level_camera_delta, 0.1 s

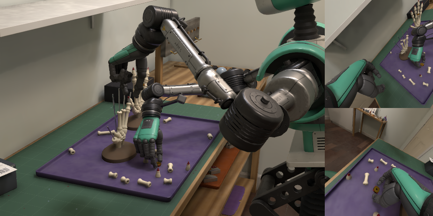R 0 625 1383, 21 97 -7, -34 0 -94, 17, tips 15 24 124, 15 67 125, 6 44 74, -10 40 66, -21 39 59. L -71 341 1179, 0 100 1, 77 0 -63, 10, tips 15 -29 125, 15 -65 126, 6 -43 74, -10 -41 66, -22 -39 60. Base. Camera 644, 1 31 95, 100 -3 0

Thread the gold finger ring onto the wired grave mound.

R501501500500500500495t500504500i500496500m500500500r500500500l500500500 L500500500500500500501t500500500i500500500m500500499r500501500l501500500 B500500500
